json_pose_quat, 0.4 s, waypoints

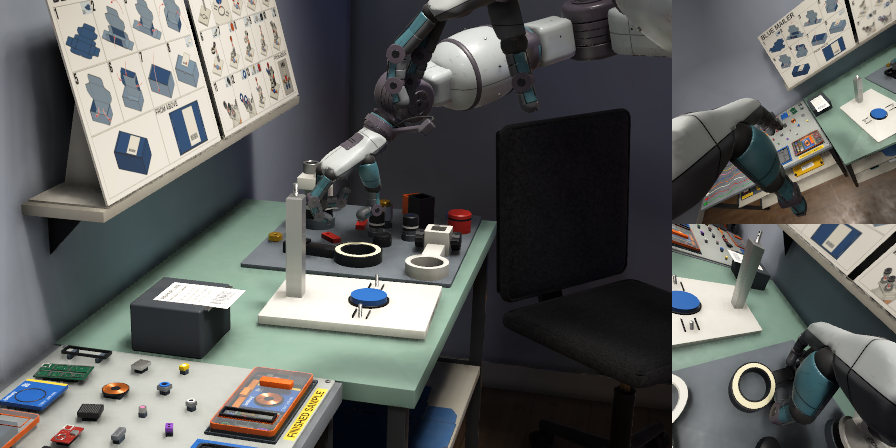R 838 -168 71, 3 1 -100, 82 58 3, 28, tips 24 25 134, 24 92 137, 8 54 93. L 567 444 426, 0 0 -100, -100 0 0, 119, tips 22 14 152, 30 -130 154, 6 -130 154. Base. Camera 436 1715 662, 21 -93 -30, -98 -22 1
{"right": {"position": [0.838, -0.168, 0.071], "rotation": [0.011, 0.460, 0.888, 0.012], "gripper": 0.028, "thumb": [0.024, 0.025, 0.134], "index": [0.024, 0.092, 0.137], "middle": [0.008, 0.054, 0.093]}, "left": {"position": [0.567, 0.444, 0.426], "rotation": [0.000, -0.707, 0.708, -0.002], "gripper": 0.119, "thumb": [0.022, 0.014, 0.152], "index": [0.030, -0.130, 0.154], "middle": [0.006, -0.130, 0.154]}, "base": [0.000, 0.000, 0.000]}

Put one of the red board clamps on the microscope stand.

{"right": {"position": [0.871, -0.235, 0.036], "rotation": [0.008, 0.395, 0.919, 0.021], "gripper": 0.015, "thumb": [0.024, 0.031, 0.133], "index": [0.026, 0.083, 0.135], "middle": [0.008, 0.054, 0.092]}, "left": {"position": [0.567, 0.445, 0.426], "rotation": [0.000, -0.707, 0.708, -0.001]}}
